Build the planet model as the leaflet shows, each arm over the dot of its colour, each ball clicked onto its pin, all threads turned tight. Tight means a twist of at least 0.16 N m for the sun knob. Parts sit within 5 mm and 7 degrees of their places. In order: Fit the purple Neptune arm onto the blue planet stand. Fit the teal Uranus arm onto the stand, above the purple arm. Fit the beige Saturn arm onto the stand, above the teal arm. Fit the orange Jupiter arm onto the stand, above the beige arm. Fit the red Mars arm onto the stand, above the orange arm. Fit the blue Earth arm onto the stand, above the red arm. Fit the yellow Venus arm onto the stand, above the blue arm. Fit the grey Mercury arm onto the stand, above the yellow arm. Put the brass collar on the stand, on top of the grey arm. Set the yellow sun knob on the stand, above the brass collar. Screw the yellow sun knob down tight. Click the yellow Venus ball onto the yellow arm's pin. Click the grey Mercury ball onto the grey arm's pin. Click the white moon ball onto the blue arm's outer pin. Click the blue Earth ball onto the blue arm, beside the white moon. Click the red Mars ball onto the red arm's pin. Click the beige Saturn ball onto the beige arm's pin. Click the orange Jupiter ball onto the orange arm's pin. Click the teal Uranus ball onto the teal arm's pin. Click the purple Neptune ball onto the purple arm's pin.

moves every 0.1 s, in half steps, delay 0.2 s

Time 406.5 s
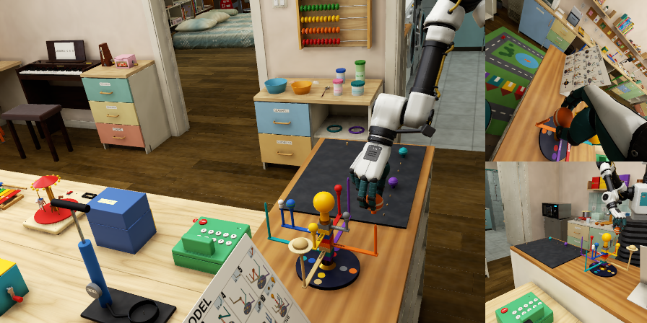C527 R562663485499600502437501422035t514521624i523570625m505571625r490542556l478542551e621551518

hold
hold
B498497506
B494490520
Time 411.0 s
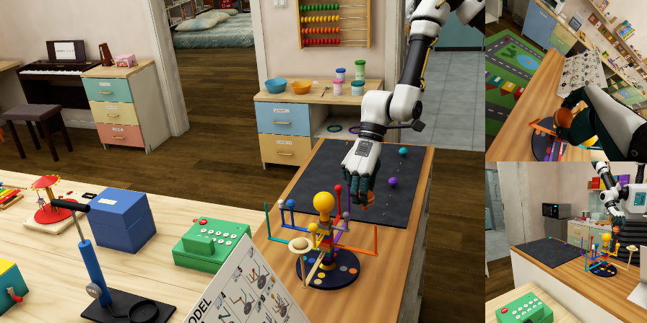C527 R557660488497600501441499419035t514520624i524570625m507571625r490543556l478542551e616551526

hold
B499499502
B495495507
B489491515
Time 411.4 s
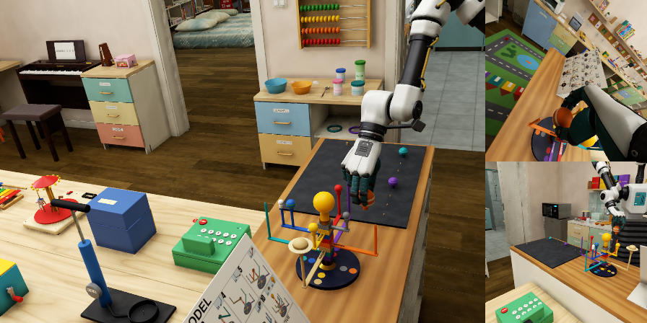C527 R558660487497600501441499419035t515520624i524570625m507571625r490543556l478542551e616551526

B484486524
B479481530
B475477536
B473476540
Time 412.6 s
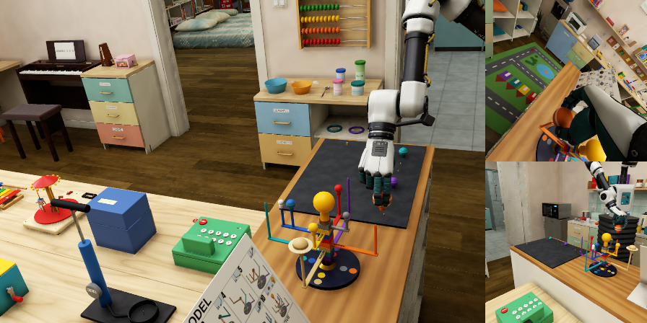C527 R568660485497600499466498406035t515520624i524570625m507571625r490543556l478542551e613551539

B493494512
R492498513
R497500516
R502500511
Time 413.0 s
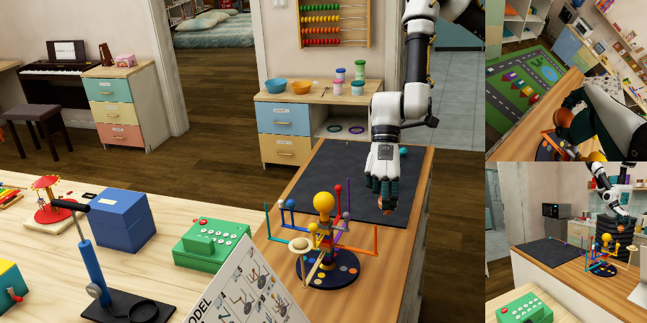C527 R569660480497600501472500404035t515520624i524570625m507571625r490543556l478542551e612553545

R508498503500500498500
R508496499
hold
hold
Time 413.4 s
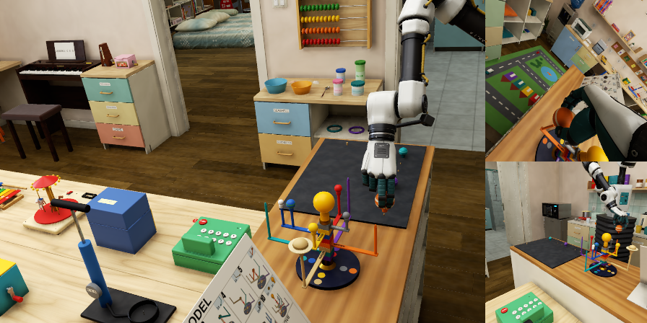C527 R569661484498600499472499404035t515520624i524570625m507571625r490543556l478542551e612555549

hold
R494500501
R484504501500500502500
R475514504499500504500e482542533
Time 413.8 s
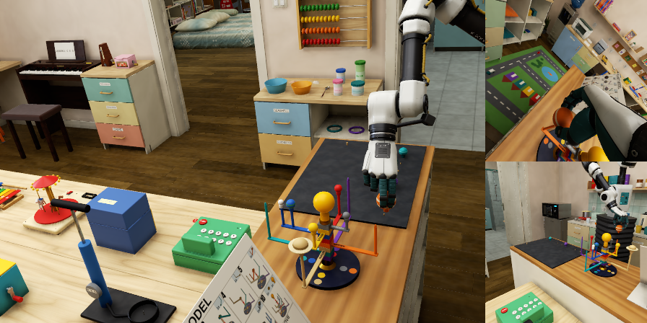C527 R569661483498600500472499404035t515520624i524570625m507571625r490543556l478542551e612555549

R475522504e481550535
R484524501e484544530
R494516499498500502500
R502508498
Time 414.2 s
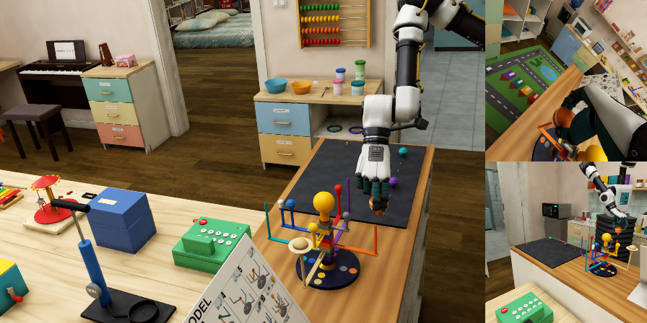C527 R564664484496600500472499404035t515520624i524570625m507571625r490543556l478542551e608563555

hold
hold
hold
hold
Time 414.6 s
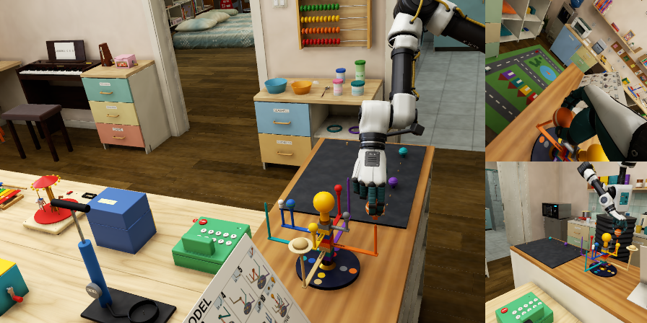C527 R563666484496600499472498404035t515520624i524570625m507571625r490543556l478542551e607564555

hold
R508496499
R510494500e501500508
hold
hold
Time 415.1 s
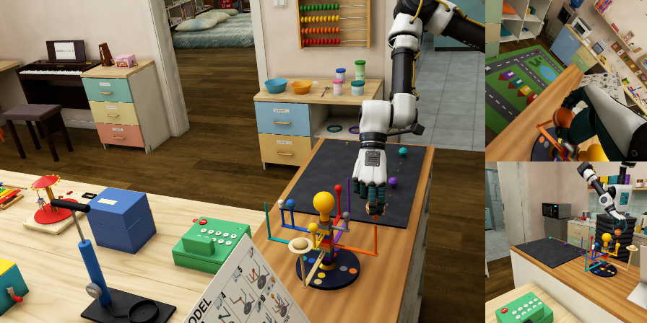C527 R563666485496600498473497404035t515520624i524570625m507571625r490543556l478542551e607565556

R506498499502500500500
hold
hold
hold
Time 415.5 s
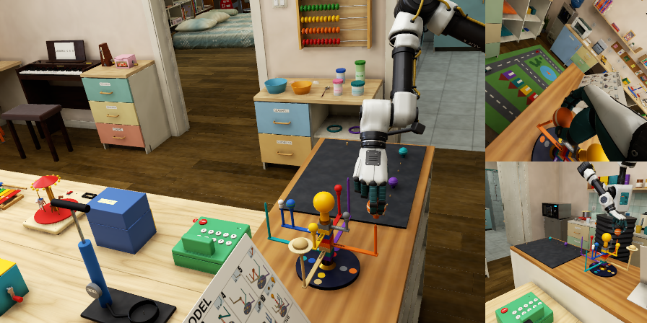C527 R564666485496600499473498404035t515520624i524570625m507571625r490543556l478542551e608564556

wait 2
R505504495
R503510492e492512501
R503516492e488524510
R503518494e490538523
R503518496e490536523
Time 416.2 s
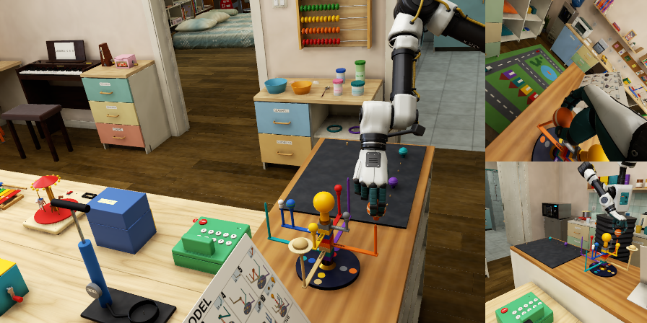C527 R564668484497600500473499404035t515520624i524570625m507571625r490543556l478542551e607566555

R505520497
R505514497
R505510497
R505504497
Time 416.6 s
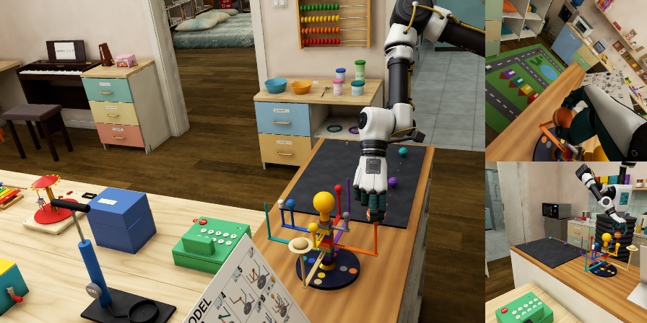C527 R564672484496600500473499404035t515520624i524570625m507571625r490543556l478542551e605571558

hold
hold
hold
hold
hold
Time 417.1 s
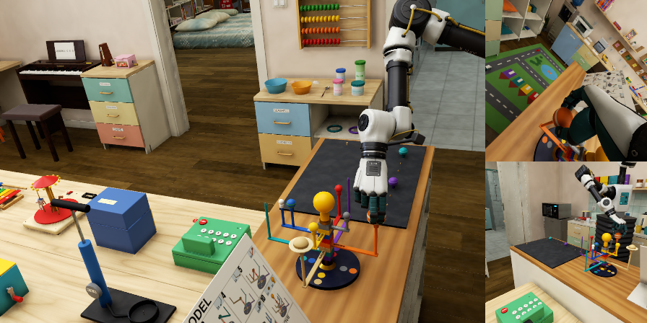C527 R564672484496600499473498404035t515520624i524570625m507571625r490543556l478542551e605572559

R503498494
hold
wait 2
R507504495501500504500
R511510494503500507500
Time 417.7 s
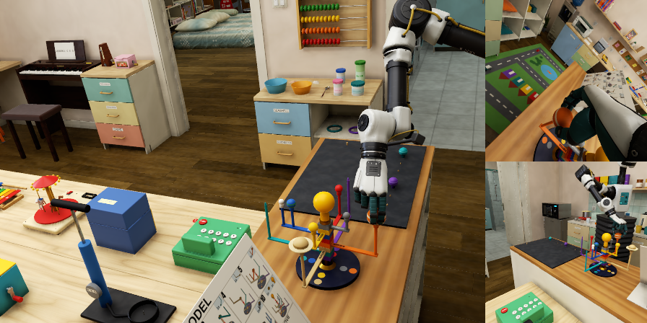C527 R564672484496600499473498404035t515520624i524570625m507571625r490543556l478542551e604572559

R511514494503500507500
R509514494503500507500
R509516494
R507518495501500504500
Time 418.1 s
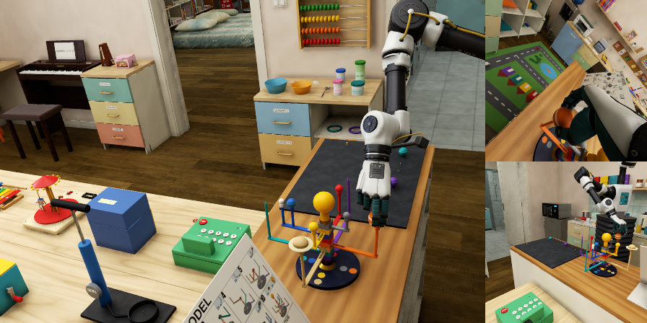C527 R565674483493600501473499404035t515520624i524570625m507571625r490543556l478542551e604576560

R507520497
R504518499
R506520501500498498500
R506520503
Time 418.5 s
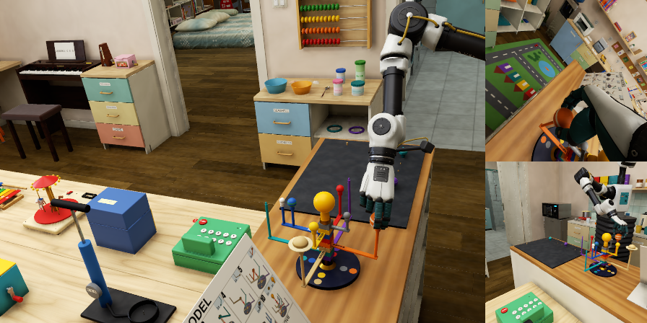C527 R565675482489599503472499404035t515518624i523568624m507569624r490543556l478542551e602577559

R505520505500498498500t504536489i499487497
R503516505
R501508506498500498500
R499500508497500493500
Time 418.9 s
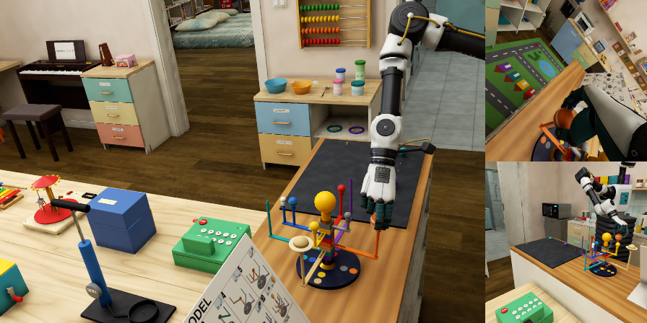C527 R566676482488599503473500404035t515518624i523567624m507569624r490543556l478542551e602577558

R499494508496498491500
R495488505496498491500
R493484505495500493500
R495484503497500495500
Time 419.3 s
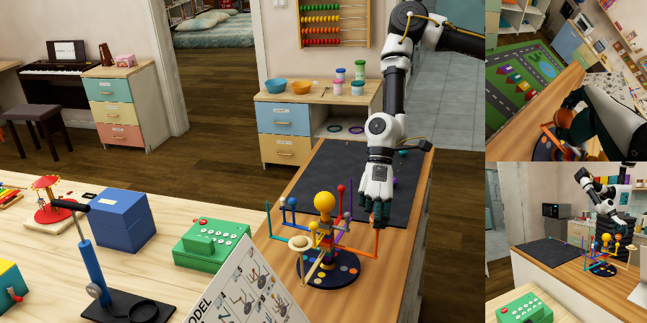C527 R565675483492600501473499404035t515519624i524568625m507570624r490543556l478542551e604576560

hold
hold
R505496497
hold
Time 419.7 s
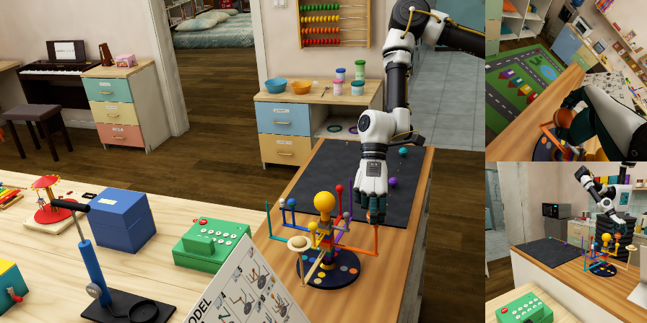C527 R563673484496600499473498404035t515519624i524569625m507570625r490543556l478542551e604573560

hold
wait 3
Rt501518496i499493498m499492497
R505496497t501500500i500499500m500499500
R505494497t500498500i500502500m500502500
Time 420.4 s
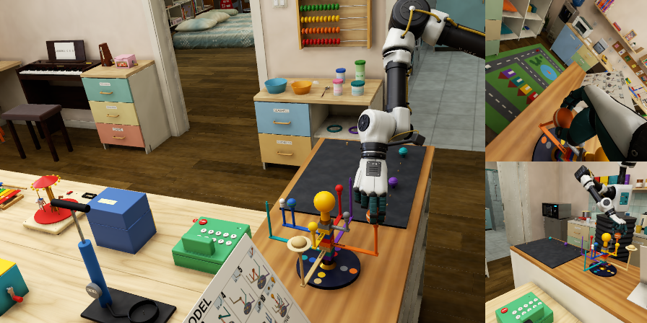C527 R563673484495600499473498404035t515519624i524569625m507570625r490543556l478542551e604573560

R505494497t500496500i500504500m501504500
R505494497t500492500i500512500m500511500r500499502l500499501
R505494497t500489500i500515500m500514500r500498506l500500503
R503490496500506500500t500493500m499510500r500499504l500499503
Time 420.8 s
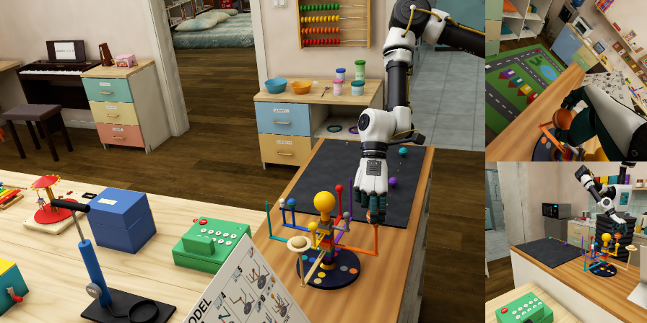C527 R564672484495600499473498404042t515515624i524572625m507574625r490543556l478542551e605573560

R502480498500514500500t500498500i499505500r500497504l501498506
R502462498500526500500r500499505
R502444498500536500500l500500503
R505432497500544500500r500501503l500500502
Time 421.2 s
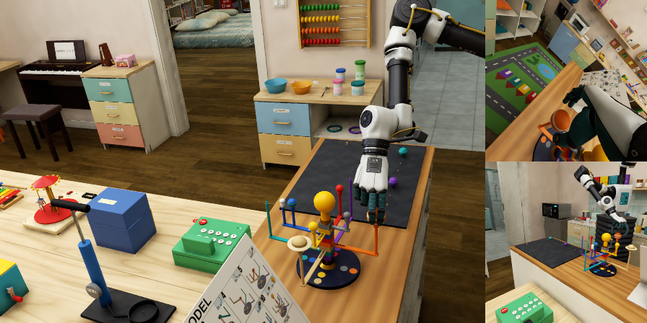C527 R564669484496600499467498406063t515507624i524585625m506585625r490540561l478540556e606573561

R505428497500548500500r500500502
R503436496500542500500
R501448496500534500500t500501500
R501464496502524500500
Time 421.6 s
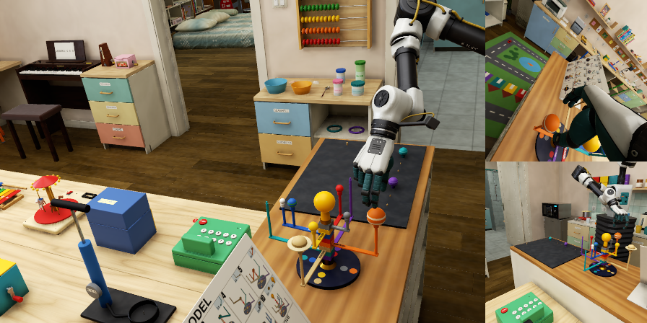C527 R564655484496600500437498422062t515508624i523585625m506585625r490540566l478539559e612570568

R502478498502514500500
R502490498500506500500
hold
R500496498
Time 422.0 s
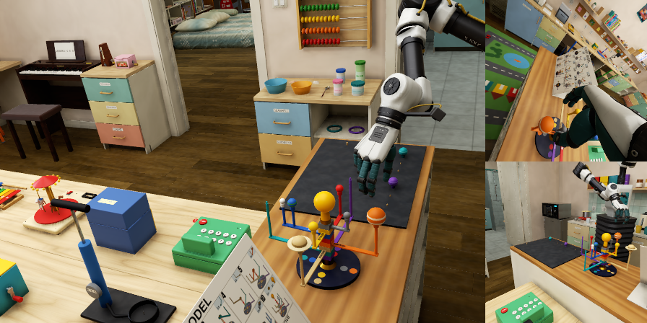C527 R564650484496600501429498430062t515508624i523585625m506585625r490540566l478539559e613566566

hold
hold
R503498496 B500500498
B500500492
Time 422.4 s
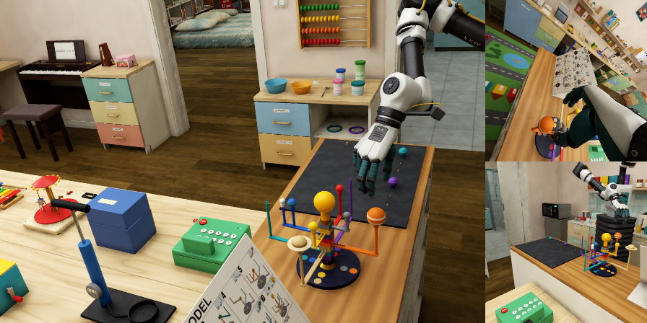C527 R564650484496600501428498430062t515508624i523585625m506585625r490540566l478539559e613566567

B500500482
B500500472
B500500464
B499500455
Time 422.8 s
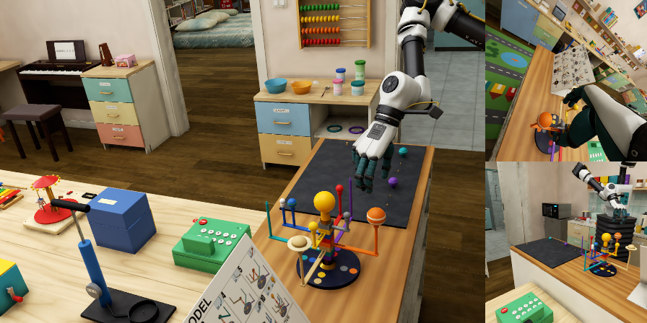C527 R564650488496600501426498433062t515508624i523585625m506585625r490540566l478539559e615565569

B500500447
B501500440
B501501433
B500501429
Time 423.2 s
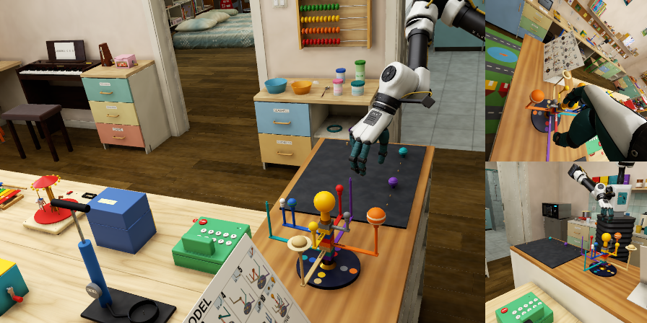C527 R566649510496600501417497444062t515508624i523585625m506585625r490540566l478539559e627565579

B500501425
B500501421
B500501419
R490500486 B499500419
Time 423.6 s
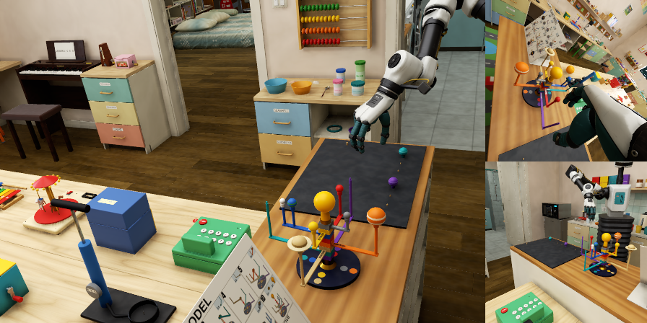C527 R576649542497600502406498466062t515508624i523585625m506585625r490540566l478539559e652562592

R486502485 B499500418
B499500420
R487500492 B499499423
B500499426
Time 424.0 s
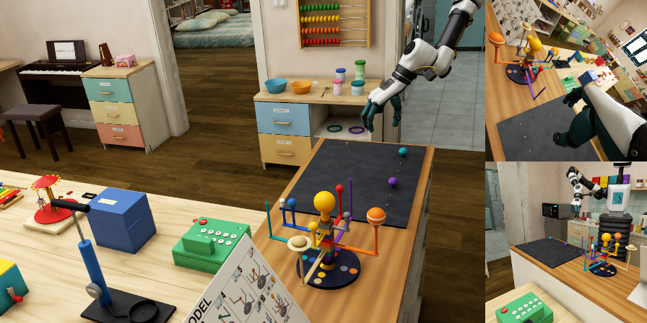C527 R590650566497600503401498487062t515508624i523585625m506585625r490540566l478539559e671560597

B500500430
B499501437
R496500499 B499501442
B500500449
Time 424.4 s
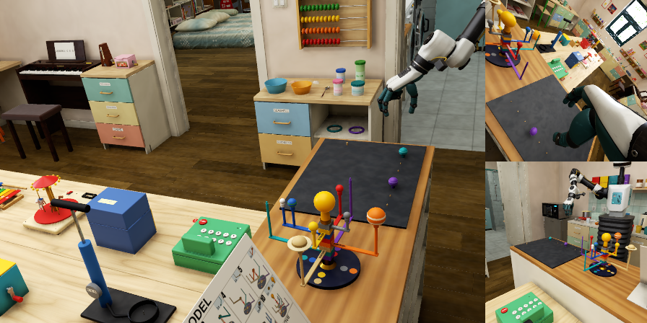C527 R609650588498600504400498509062t515508624i523585625m506585625r490540566l478539559e697561602

R500500500 B500499457
B500499465
R503500505 B500499475
R504498503 B500499484
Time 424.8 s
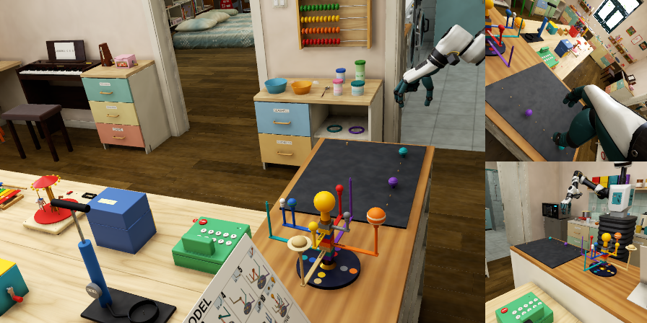C527 R626650601499600504403498524062t515508624i523585625m506585625r490540566l478539559e722565602

R502498500
hold
hold
hold
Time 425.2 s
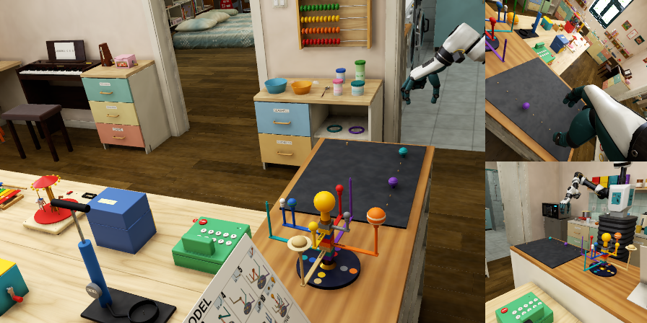C527 R630650604499600504404498527062t515508624i523585625m506585625r490540566l478539559e726566602

R498496500
R499492508502502502500
R499486518505504505500
R500480531507504507500
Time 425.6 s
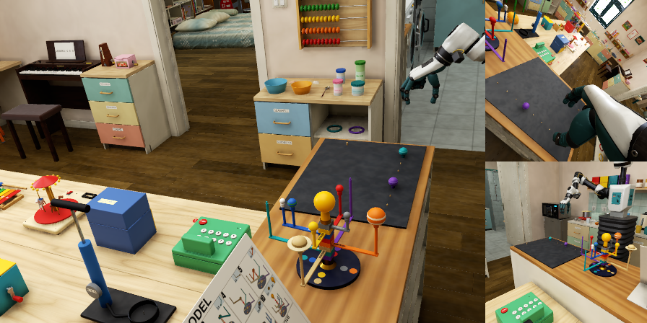C527 R629650604499600504404498527062t515508624i523585625m506585625r490540566l478539559e726566602

R501472541509506508500
R501468549511508508500
R504464558513510508500
R508462567514512511500
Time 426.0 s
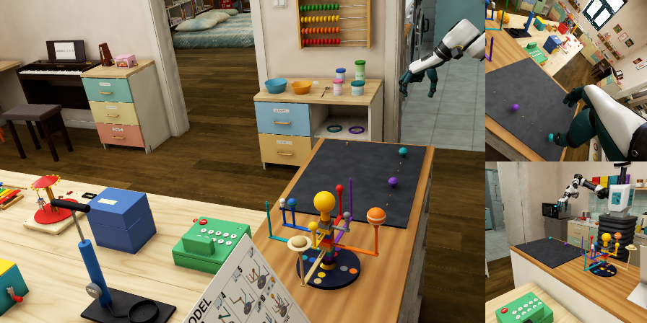C527 R630646612494599509405491530062t515508624i523585625m506585625r490540566l478539559e731570604

R513462574514514511500
R518464579512516510500
R524468580513516508500
R526474578511516506500
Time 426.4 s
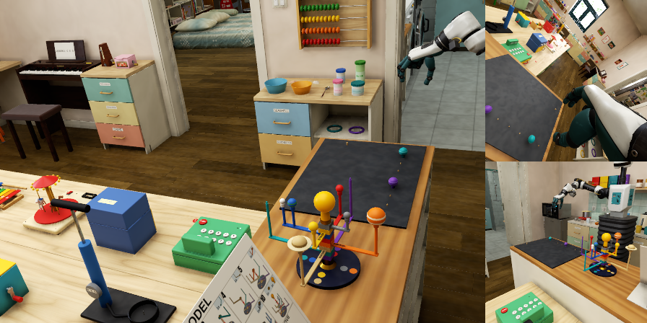C527 R632638626488597519409482537062t515508624i523585625m506585625r490540566l478539559e739579606

R529482574509518506500
R532490571506518503500
R531498565502516502500
R528508558500514500500
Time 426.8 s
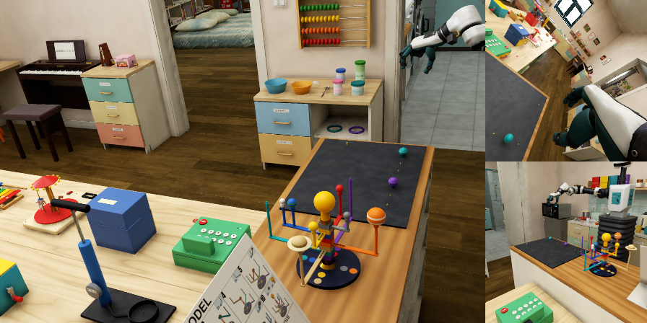C527 R638634643486595527415475546062t515508624i523585625m506585625r490540566l478539559e745595608

R522520547496512497500e484602497
R516528535495510495500e472594495
R508532524491506494500
R498536512489504494500
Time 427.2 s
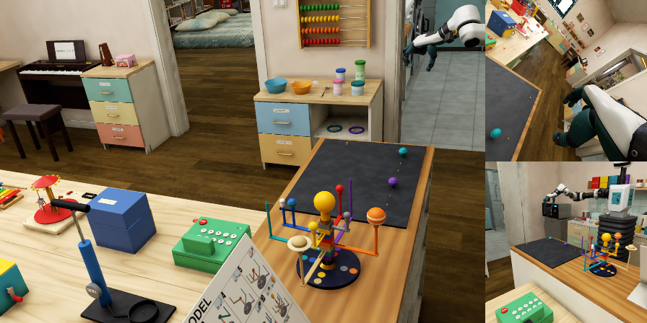C527 R644637654489596526420476554062t515508624i523585625m506585625r490540566l478539559e745616608

R489538502487500494500
R481540492487496494500
R477536484487492494500
R470534476487490494500
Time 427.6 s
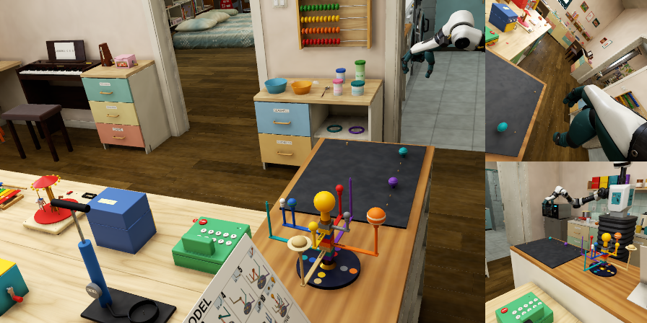C527 R643646656494598517419485557062t515508624i523585625m506585625r490540566l478539559e732638605

R467528472487488494500
R467524470487488494500
R467518470489488494500
R471514470491488494500
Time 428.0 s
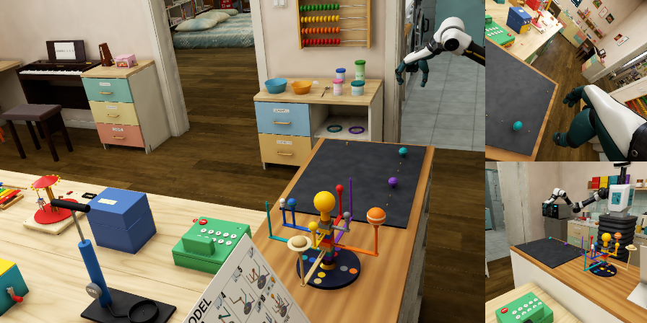C527 R637653651497600507414494551062t515508624i523585625m506585625r490540566l478539559e719648601

R472510473492488497500
R480504476494490497500
R485502481
R492500488498496500500
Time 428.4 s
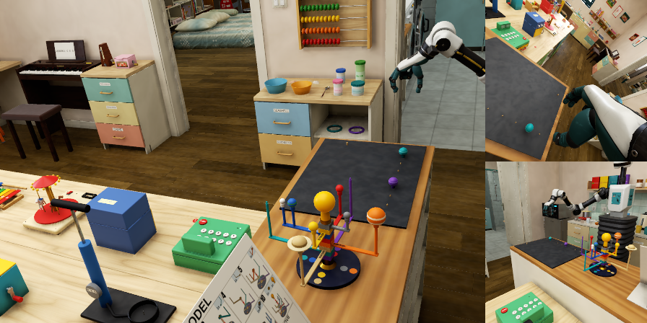C527 R632656646499600501411499545062t515508624i523585625m506585625r490540566l478539559e711651599

R497498493
hold
hold
R501496496
